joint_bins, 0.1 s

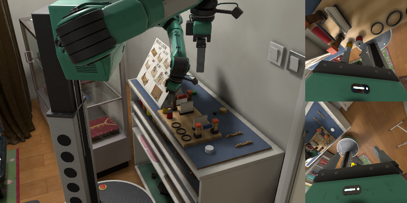R joints 132 61 -110 117 -65 97 -126, 467 -306 559, 0 0 -100, 0 -100 0, 110. L joints 60 50 -101 125 64 -80 64, 336 210 127, -19 6 -98, -27 -96 -1, 34. Torso joints 800. Base. Camera 460 -1191 911, -13 86 -49, 99 14 -2

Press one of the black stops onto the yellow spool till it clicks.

128 128 128 128 128 128 128 255 134 136 132 129 136 125 119 79 128 128 128 128
